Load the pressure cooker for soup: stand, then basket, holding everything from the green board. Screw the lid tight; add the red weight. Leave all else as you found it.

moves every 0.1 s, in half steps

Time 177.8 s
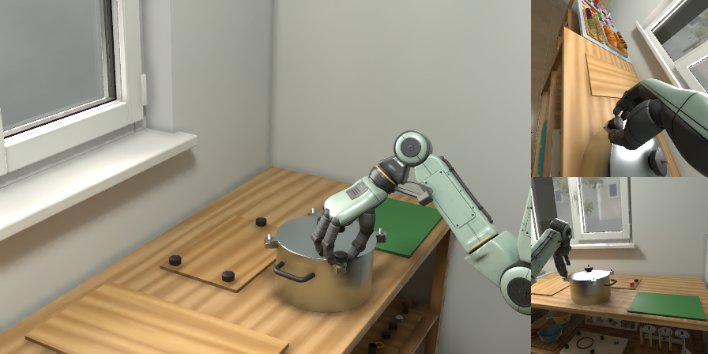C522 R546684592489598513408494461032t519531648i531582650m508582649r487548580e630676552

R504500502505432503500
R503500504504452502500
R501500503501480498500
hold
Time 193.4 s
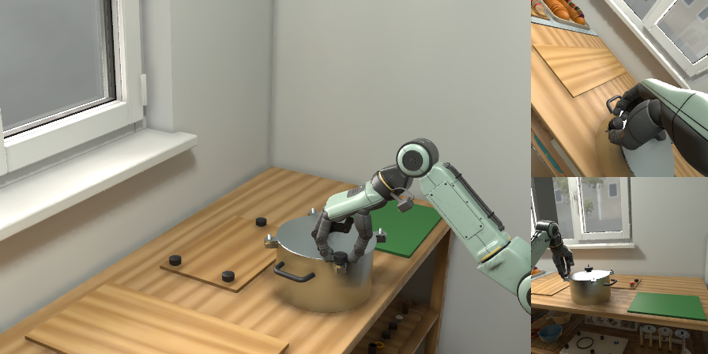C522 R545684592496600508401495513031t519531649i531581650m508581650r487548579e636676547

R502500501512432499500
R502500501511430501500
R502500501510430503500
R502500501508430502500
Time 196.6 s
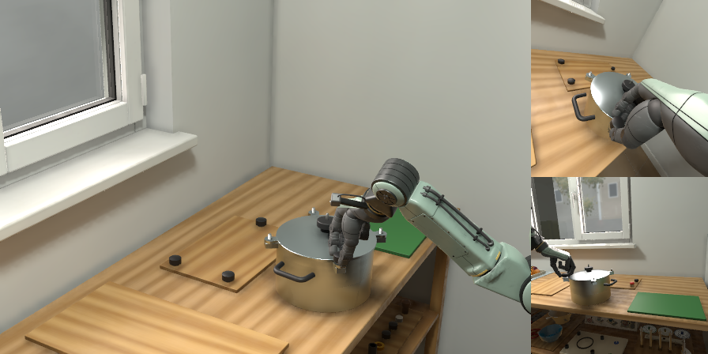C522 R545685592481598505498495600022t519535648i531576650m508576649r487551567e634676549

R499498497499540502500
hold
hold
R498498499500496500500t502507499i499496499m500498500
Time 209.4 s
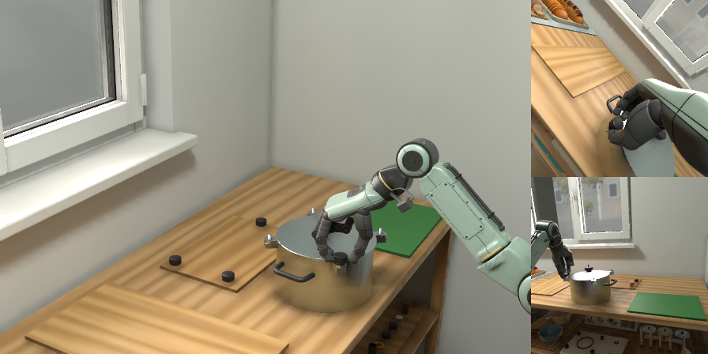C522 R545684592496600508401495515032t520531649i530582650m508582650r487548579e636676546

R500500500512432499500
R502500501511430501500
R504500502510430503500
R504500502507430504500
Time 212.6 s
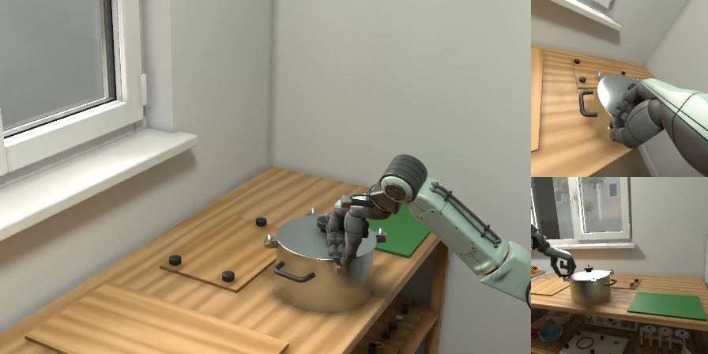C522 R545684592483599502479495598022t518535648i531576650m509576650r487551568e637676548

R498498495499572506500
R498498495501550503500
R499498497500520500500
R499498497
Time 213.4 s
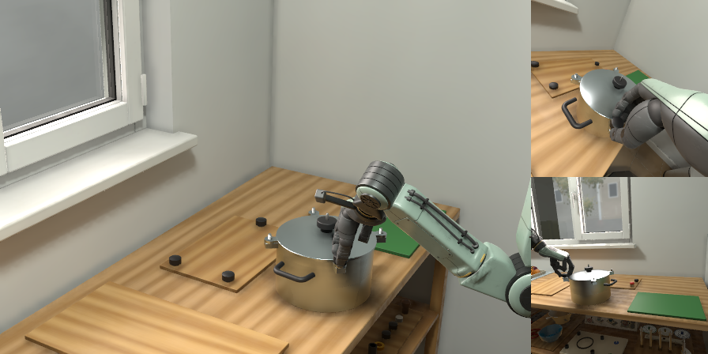C522 R545684592482598508515495599023t518535648i531577650m508577650r487551567e628676549

R501500498500490500500m500501500
R500500500501486498500t500499500i500501500
R498500499499470497500t500499500m500501500
R499500502500450496500t500497500i500502500m500502500
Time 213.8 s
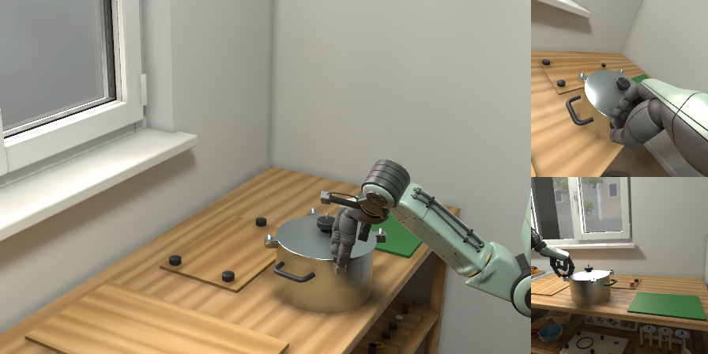C522 R545684592482598505501495600026t518533648i531579650m508578650r487551567e632676549

R499500502501436494500i500503500m501504500
R499500502503430490500m500503499
R499500502505430491500r500499501
R497500501505434491500t501500500r500498506
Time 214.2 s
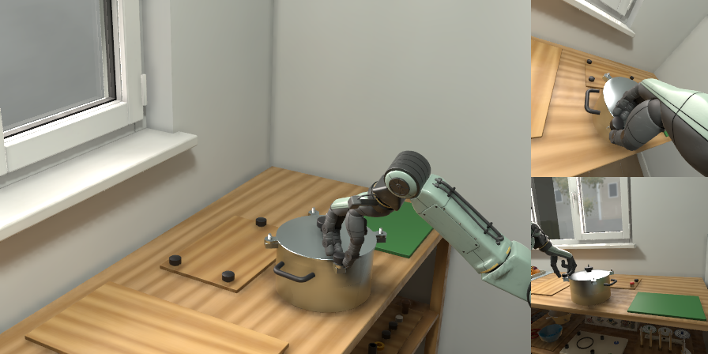C522 R545684592488599499452495587032t518531648i531581650m509582650r487551568e640676547

R500500500507436490500r500497508
R500500500509436491500r500498508
R500500500510440494500m500499500r500499506
R500500500505466498500r500500504
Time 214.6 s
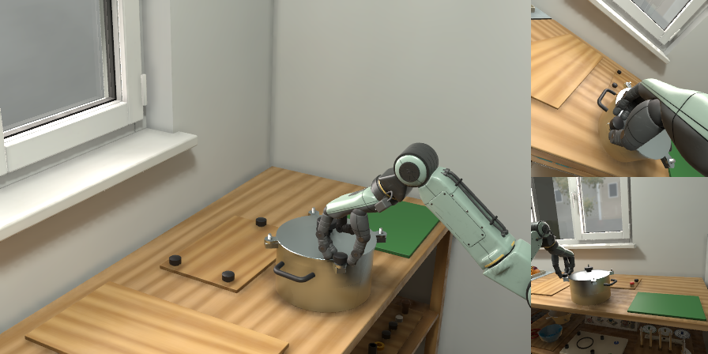C522 R545684592495600501416495555032t519531648i531582650m508582650r487548577e640676545

R500500500500490500500
R500500500t501500500
R500500500500500500500r500500501
R500500500
Rt500502500i500498500m500498500
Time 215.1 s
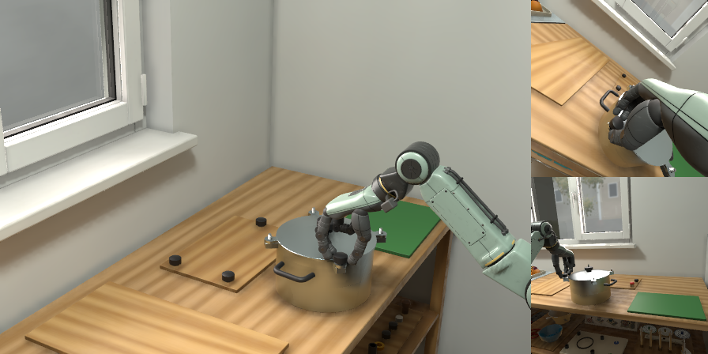C522 R545684592495600501414495550032t519531649i531582650m508581650r487548580e640676545

R500500500500504500500t500505500i500495500m500496500
R500500500499506502500i500495500m500495500
R500500500497508501500t500504500i500495500m500495500
R500500500497512501500t500499500i500494500m500501500
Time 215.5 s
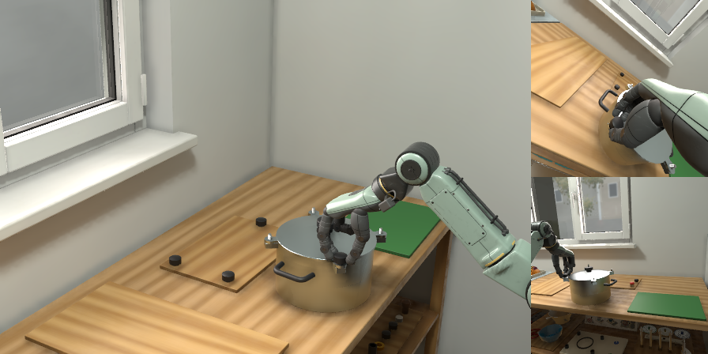C522 R545684592494600500417495555024t519534649i531577650m508578650r487548580e640676545

R500500500497520501500t500502499i499498499m500498499
R502500501496530503500t501507499i499498499m500497499r500500498
R502500501495544506500t501508499m499496499r500500496
R503500499494556508500
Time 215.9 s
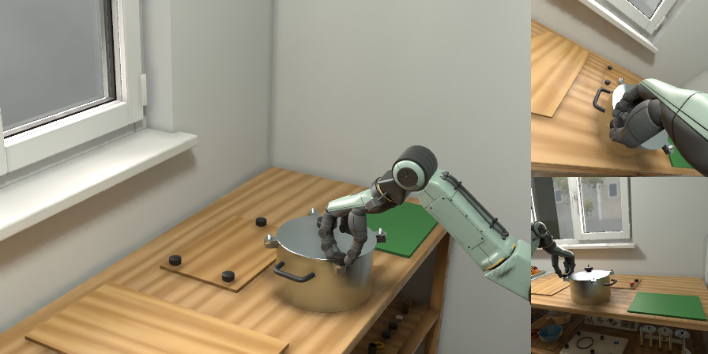C522 R545684592491600499435495576023t518535649i531576650m508578650r487548577e641676546

R503500499493560510500i499497499m499495498r500500496
R502500501495560509500r500500497
R502500501496560507500t503505498r500500497
R503498499498556508500t504506498r500501497
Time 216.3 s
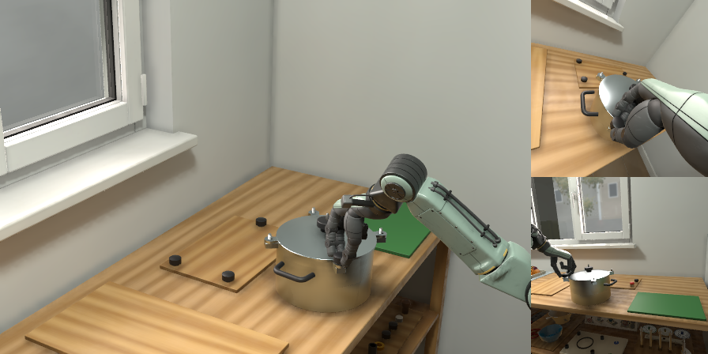C522 R545684592484599501476495597023t517535648i531576650m508578650r487548573e638676548

R503498499500534504500
Rr500501497
Rt504508499i499496499r500501497
Rt505509498m500494498
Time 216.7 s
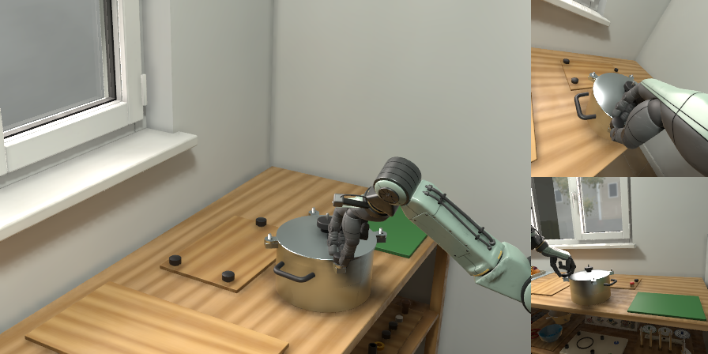C522 R545684592483598503485494599022t518536648i531576650m508578650r487550569e636676548

Rt503506499m500496499
R502500501498496499500t501502500i500499500m500499500r500500501
R502500501498494499500t500499500i500501500m500501500
R502500501501492498500
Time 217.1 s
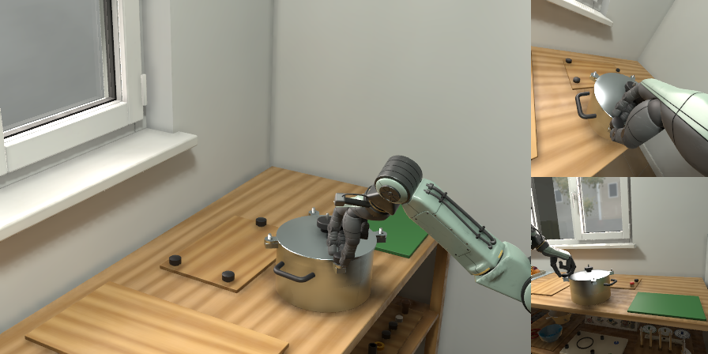C522 R545684592483599502482495598025t518534649i531577650m508579650r487550570e636676548

R500500500501484498500t500499500i500501500m500501500
R500500500501462494500t500499500i500501500m500501500
R499500502503446490500t500497500i500502500m500503500
R499498502505440491500i499502500
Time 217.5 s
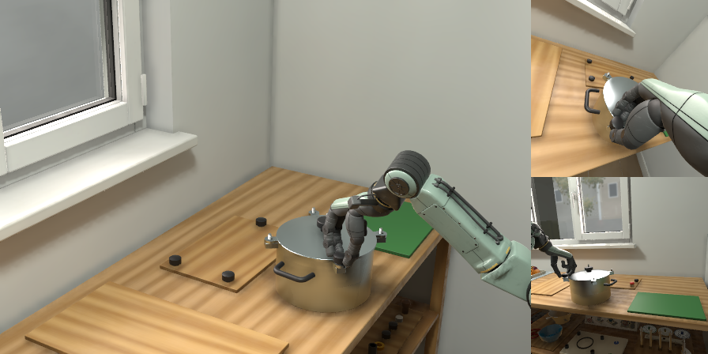C522 R546684592489599499452495588029t518532648i531579650m508581650r487550570e639676547

R498500499506440492500t500499500m500501500r500499501
R498500499509440491500t501499500i500502500r500499505
R500500500508440493500r500499507
R499500502507440495500r500499507
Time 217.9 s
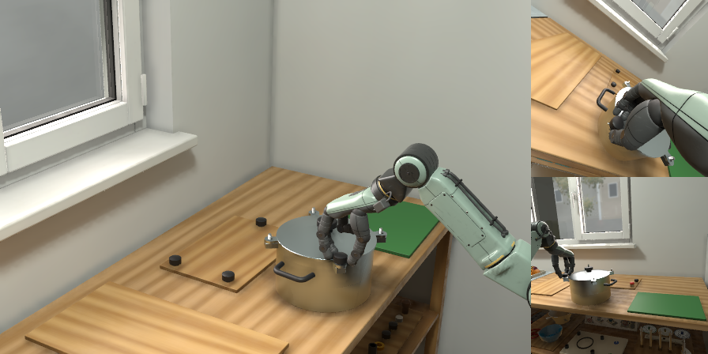C522 R546684592495600501418495556031t518531648i531581650m508581650r487549576e640676545

R499500502506440496500t501500500
R499500502503440499500t501500500r500500503
R501500503500446500500
R502498501499468502500
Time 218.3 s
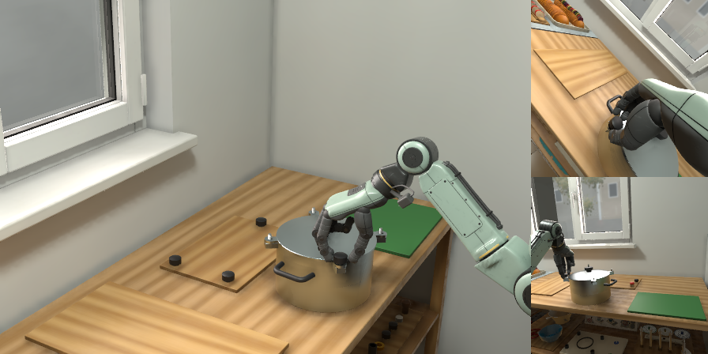C522 R545684593495600502402495518031t519531648i531581650m508581650r487548579e636676547

hold
hold
R500500500
Rt500502500i500497500m500498500
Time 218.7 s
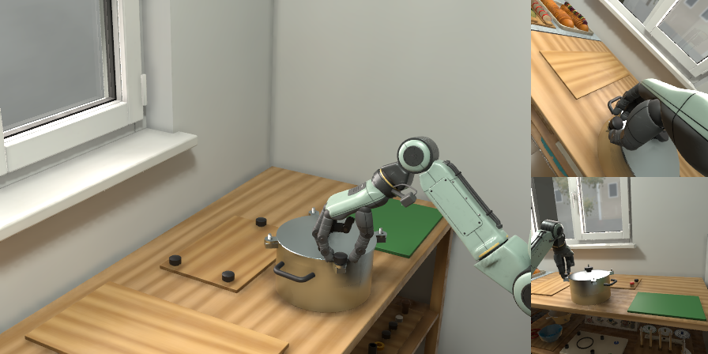C522 R546684592495600501402495517031t519531648i531581650m508581650r487548580e635676547

R499500502500502500500t500504500i500494500m500495500
R500500500500506500500t500504500m500495500
R501500498500508500500t500504500i500494500m500495500
R501500498501508498500t500499500i499499500m500495500
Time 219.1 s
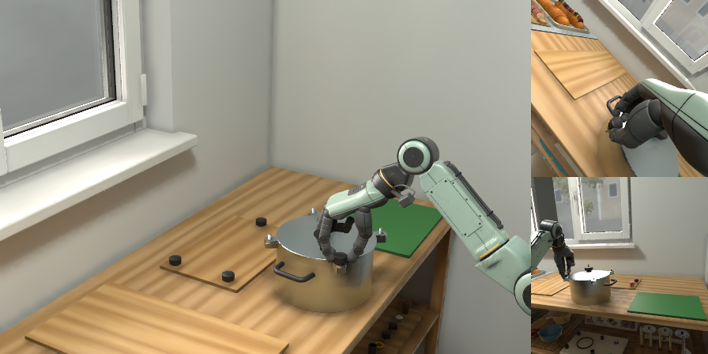C522 R545684593495600501402495521024t519534649i532577651m508577651r487548580e636676547

R500502500499508497500t501509498i499494498m500495498r500500499
R500502500498508499500t503526492i497486495m500488494r500500497
R503500499500512500500t506540483i497479492m499482490r500500496
R503500499502520501500t506542482i497479492m499481491
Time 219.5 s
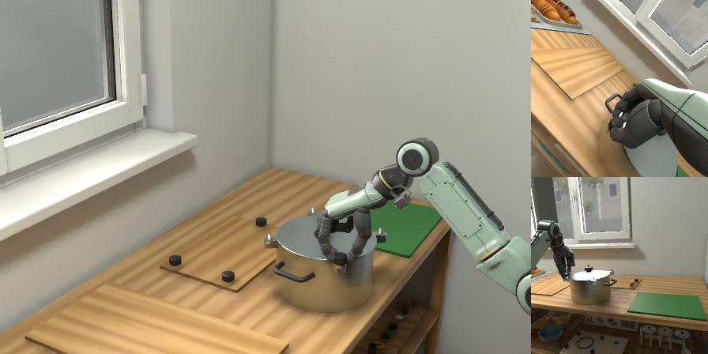C522 R546684592496600501404495529020t517537648i531575650m508575649r487549576e636676546

R501500498500530500500t507541482i496477492m499480491r500500497
R498498499500536500500i496477491r500500497
R500500500500540500500t509537485i496479492m499481491r500500497
R500500500500542500500t512539483m499480490r500501497
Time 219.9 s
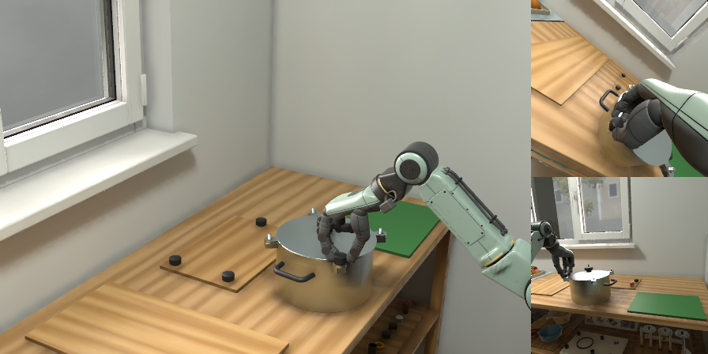C522 R545684592496600502416495554019t513537648i532573650m508576650r487549573e639676545

R500500500500542500500t513541482i495480492m499479490r500501497
R502500501502542501500t514541482r500501497
R502500501501542498500r500501497
R502500501501542498500
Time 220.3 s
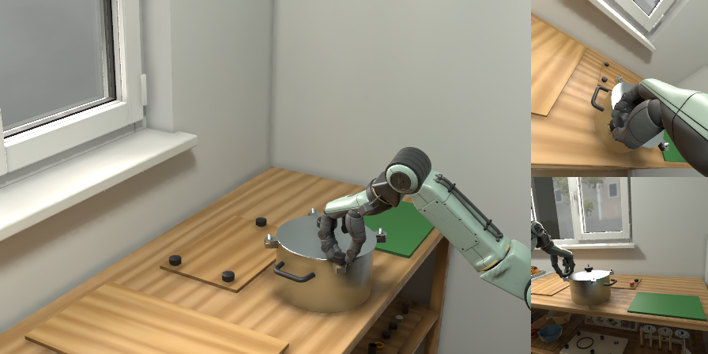C522 R545684592497600504437495578018t513537648i532573650m508576650r487550569e638676547

R502500501500542500500
R502500501500542500500t517541482i495480492m498477489r500502499
R502500501501542498500
R504500502499542497500
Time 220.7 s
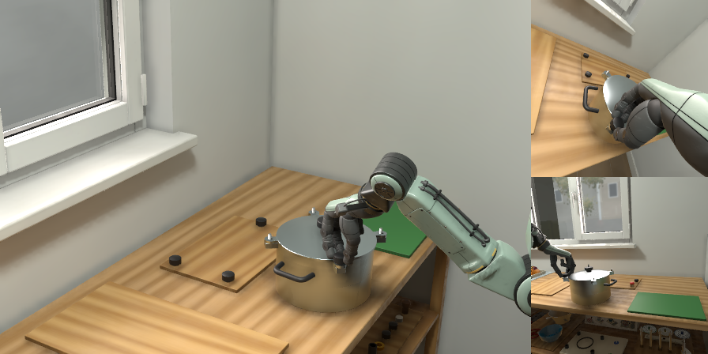C522 R545684592498600505463494593017t511538647i532572650m506576650r487552568e633676549

R504498502498544499500t520541482i495480492
R504498502498540499500
R504498500501524498500t522540481
R504498500501510498500
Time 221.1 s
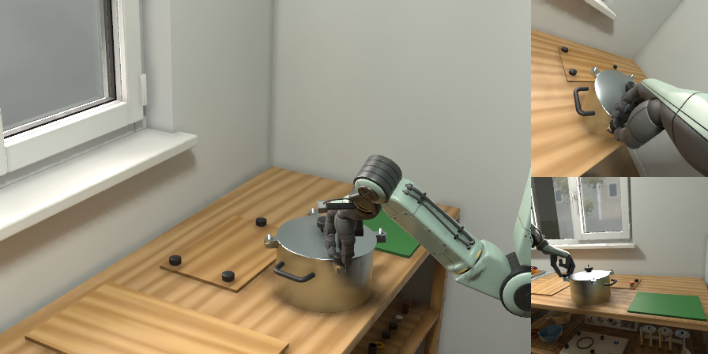C522 R545684592499600506484494598016t510539647i532573650m506575650r487552567e626676550

Rt524540481i495479491
hold
Rt517529490i496484494m501484493
Rt505509498i498495498m501495498
Rt499500500i499500500m499500500
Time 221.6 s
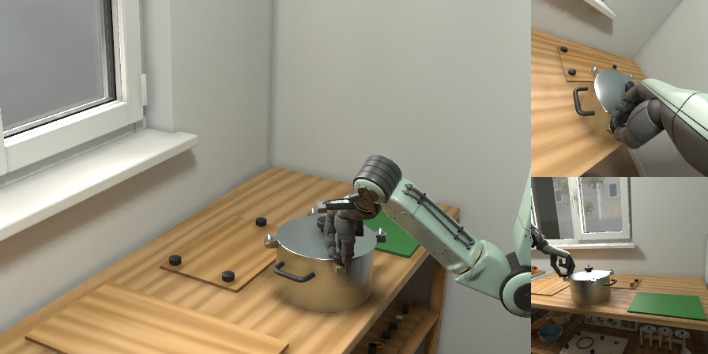C522 R545684592499600506484494599017t510538647i533573650m506576650r487552567e626676550

Rt500499500i499501500m499500500
R504498500498502499500m499500500
Rt501500500i500501500m500501500
Rt501497499i500502499m500504499
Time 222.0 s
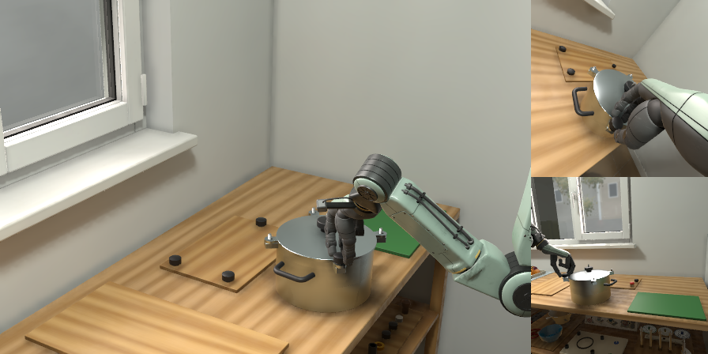C522 R545684592499600506485494599021t509536647i533576650m505577650r487552567e626676550

R500498500t504493500i499507499m501507499r500498504
R500492500t507490501i499511499m502510500r500499506
R500478500t507491502i498512500m502509501r500499506
R491464504500498500500t505494501i499506500m502505500r500499506
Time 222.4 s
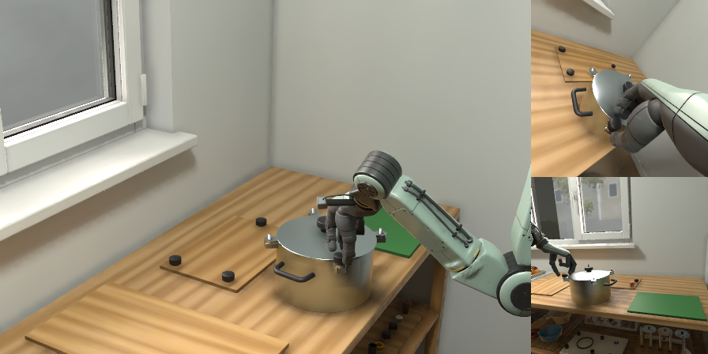C522 R545682592499600505485495599041t516527648i532587649m507587650r487551573e624676550

R467464521498492499500t503498501i499501501m501501500r500498505
R439470541498484499500t502499500r500498505
R416480560498476499500
R407490574498470499500
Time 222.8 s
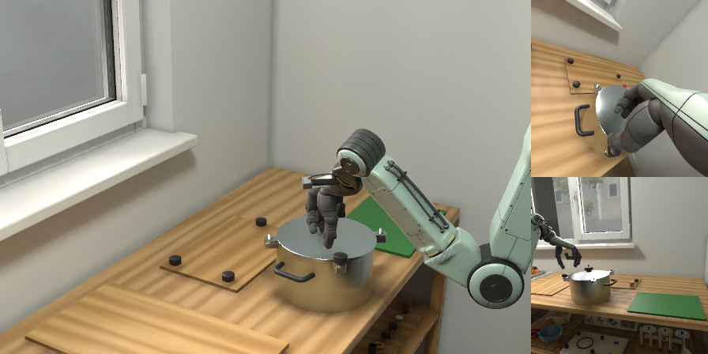C522 R533675600500600504474496597044t519524649i531588650m508588650r487548579e610673554

R407498583498464499500
R412502590497460501500
R420504596497458501500
R428506602499458502500
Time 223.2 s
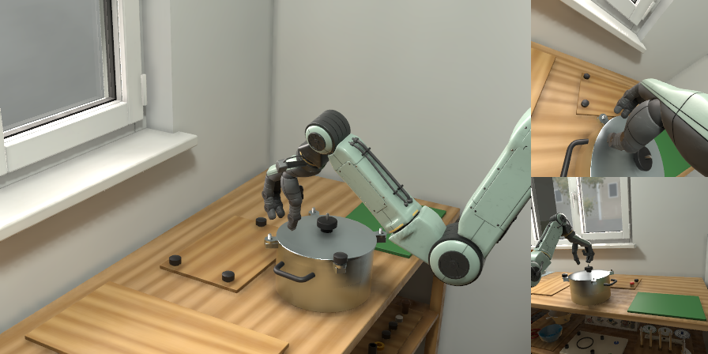C522 R514675620501600501447500585044t519524648i531588650m508588650r487548579e596668566

R437506607499464502500
R447506614499470502500
R460504619499482502500
R473504623500492504500
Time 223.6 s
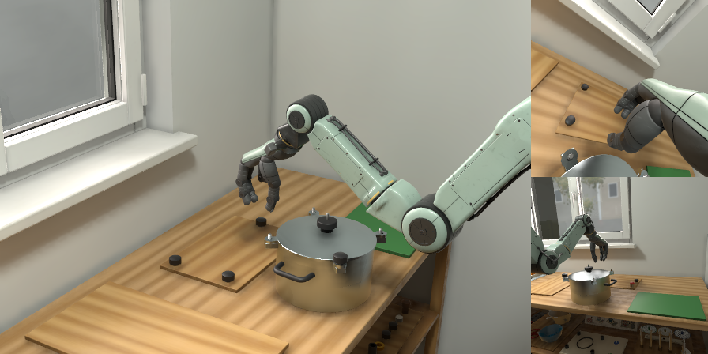C522 R502677644502600499430502571044t519524648i531588650m508588650r487548579e587659582

R486506625
R498508624
R506508624
R515510624
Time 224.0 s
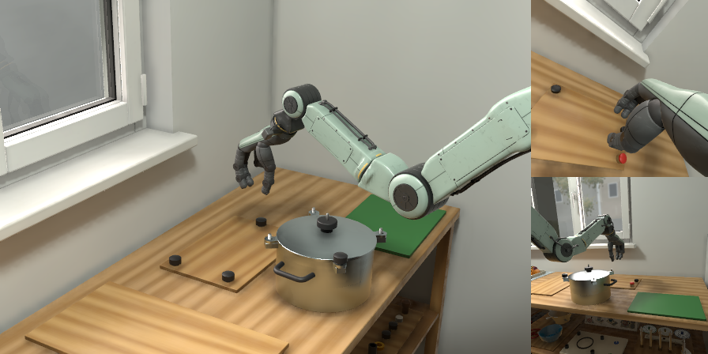C522 R500678672501600499429502570044t519524648i531588650m508588650r487548579e583648598

R526518621
R532526615
R531538594
R526544569
